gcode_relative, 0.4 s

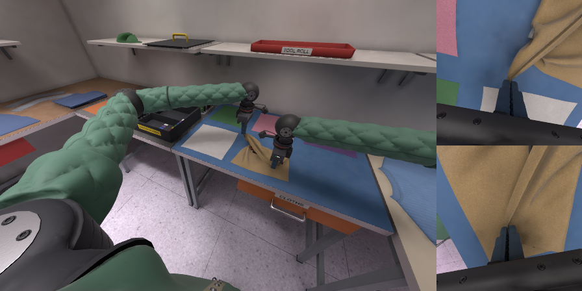R 640 -13 774, 1 0 -100, 100 -4 1, 3. L 772 172 822, 0 0 -100, -100 5 0, 2. Base. Camera 140 36 1271, 69 31 -66, 41 -91 0

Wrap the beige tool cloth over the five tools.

T1 G91 G1 X9.4 Y-4.4 Z23.8 A0.0 B0.0 C0.0 S5.4
T2 G91 G1 X0.0 Y0.0 Z0.0 A0.0 B0.0 C0.0 S0.0
